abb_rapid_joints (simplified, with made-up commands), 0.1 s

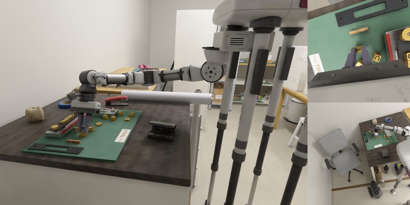R joints 24 77 -79 84 -93 78 -29, 802 266 37, 3 42 -91, 100 -6 1, 17. Torso joints 616. Base. Camera 436 917 404, 10 -94 -33, -99 -11 1
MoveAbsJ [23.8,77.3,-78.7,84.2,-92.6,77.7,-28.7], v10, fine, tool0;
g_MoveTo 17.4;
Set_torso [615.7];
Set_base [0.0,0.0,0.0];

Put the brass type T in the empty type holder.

MoveAbsJ [23.8,77.5,-78.6,84.3,-92.4,77.9,-28.6], v10, fine, tool0;
g_MoveTo 0.0;
Set_base [-0.2,-0.1,0.0];
